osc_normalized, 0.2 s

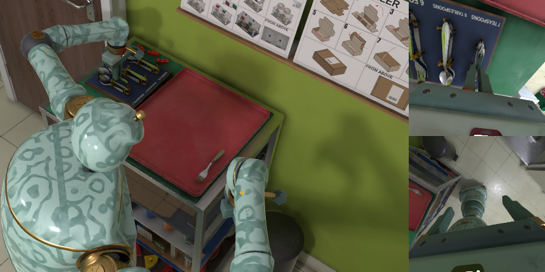R 386 -142 1151, 0 0 -100, 0 -100 0, 110. L 206 668 954, -6 2 -100, -73 -68 3, 8. Base. Camera 74 -727 2225, 22 62 -75, 96 -26 7

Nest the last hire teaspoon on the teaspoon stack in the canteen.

[0.000, 0.000, 0.000, 0.000, 0.000, 0.000, -1.00, 0.001, -0.003, -0.025, 0.000, 0.000, 0.000, 0.91, 0.000, 0.000, 0.000]
